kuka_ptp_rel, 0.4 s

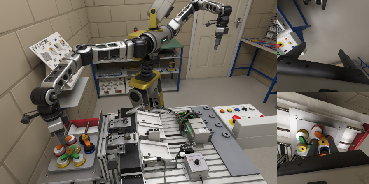R joints 82 125 -98 59 -78 80 50, -9 -746 991, 0 0 -100, -89 45 0, 33. L joints -32 134 43 108 -55 81 -137, 397 245 1163, 0 0 -100, 0 100 0, 110. Torso joints 476. Base. Camera 509 -959 1485, -46 72 -53, 86 52 -4

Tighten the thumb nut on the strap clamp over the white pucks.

R: PTP_REL {A1 2.99, A2 0.29, A3 0.41, A4 -0.05, A5 -2.81, A6 1.48, A7 -50.24}
L: PTP_REL {A1 -0.10, A2 -0.02, A3 -0.06, A4 0.11, A5 -0.12, A6 -0.17, A7 0.06}
SET_torso({t1 1.2})
